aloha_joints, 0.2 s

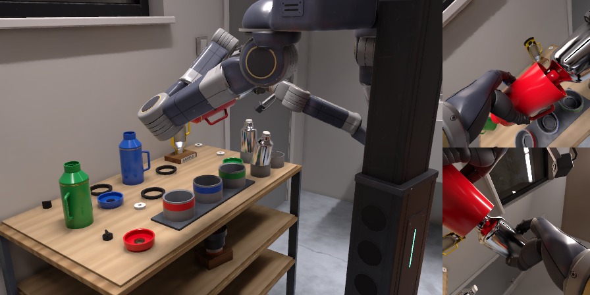R joints 70 16 -115 122 -77 -59 48, 487 -125 402, 86 -38 -35, 45 22 86, 63, tips 15 11 124, 24 89 125, 6 89 125, -11 43 56, -22 42 51. L joints 25 63 -65 109 29 -97 59, 514 59 353, 12 -8 -99, -99 0 -12, 79, tips 16 3 125, 24 -91 125, 6 -91 125, -11 -43 56, -22 -41 51. Torso joints 669. Base. Camera -511 826 615, 74 -60 -31, -63 -77 -1
[0.445, 1.101, -1.131, 1.900, 0.509, -1.686, 1.033, 0.82, 0.016, 0.003, 0.125, 0.024, -0.091, 0.125, 0.006, -0.091, 0.125, -0.011, -0.043, 0.056, -0.022, -0.041, 0.051, 1.221, 0.271, -2.005, 2.122, -1.344, -1.031, 0.841, 0.66, 0.015, 0.011, 0.124, 0.024, 0.089, 0.125, 0.006, 0.089, 0.125, -0.011, 0.043, 0.056, -0.022, 0.042, 0.051, 0.669, 0.000, 0.000, 0.000]

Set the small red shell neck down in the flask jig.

[0.445, 1.101, -1.130, 1.902, 0.509, -1.687, 1.033, 0.67, 0.018, -0.042, 0.122, 0.022, -0.068, 0.124, 0.006, -0.070, 0.122, -0.011, -0.043, 0.055, -0.021, -0.041, 0.052, 1.122, 0.134, -1.928, 2.040, -1.461, -0.989, 0.847, 0.50, 0.020, 0.062, 0.106, 0.022, 0.063, 0.123, 0.005, 0.061, 0.119, -0.011, 0.043, 0.056, -0.021, 0.041, 0.051, 0.669, 0.000, 0.000, 0.000]
